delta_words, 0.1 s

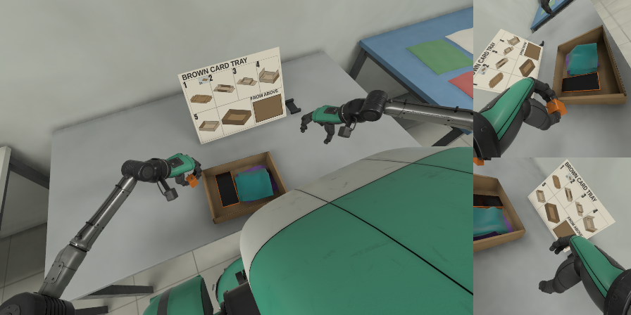R 251 627 464, 0 100 0, -75 0 66, 72, tips 15 4 124, 24 90 125, 6 90 125, -10 40 66, -21 39 60. L -182 675 323, 1 100 1, -69 1 -72, 23, tips 15 -28 124, 24 -65 125, 6 -66 125, -10 -43 56, -22 -42 51. Base. Camera 1601, -3 86 51, 100 4 0

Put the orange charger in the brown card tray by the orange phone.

R right 0 open 1t500499500i500500500m500499500r500500500l500500500 L right 30 up 1 near 15 cw 6 close 14t502483495i499510497m500509496r500500500l500500500 B500500500
